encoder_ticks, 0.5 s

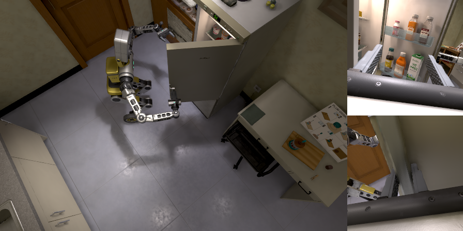R joints 52 66 -53 78 -16 84 -92, 450 -264 131, -1 100 -2, 100 1 0, 25. L joints 10 66 4 114 -27 38 -69, 452 239 253, 50 -84 20, -86 -51 0, 86. Torso joints 220. Base. Camera 406 -1063 1679, 2 35 -94, 100 -8 -1
2637,2799,1449,2931,1871,3000,1006,25,2159,2801,2096,3342,1740,2475,1265,86,220,0,0,2048

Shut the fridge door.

2644,2795,1448,2931,1864,3017,1009,0,2108,2796,2149,3338,1745,2484,1259,86,220,0,0,2048
